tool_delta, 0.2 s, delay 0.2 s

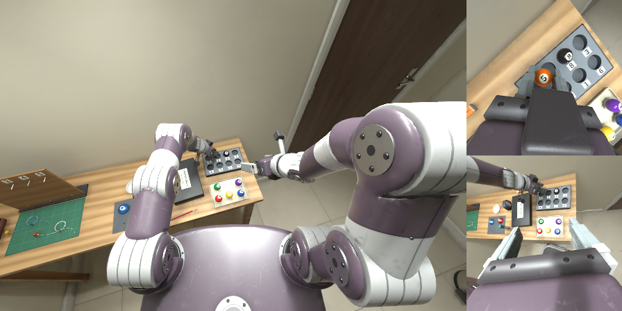R 81 556 351, -43 73 53, 88 21 44, 94. L -114 847 611, 31 85 42, 81 0 -59, 37. Base. Camera 921, 0 82 57, 100 0 0

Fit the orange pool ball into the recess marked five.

R500499500500500500500 L476479490501500498496 B500500500
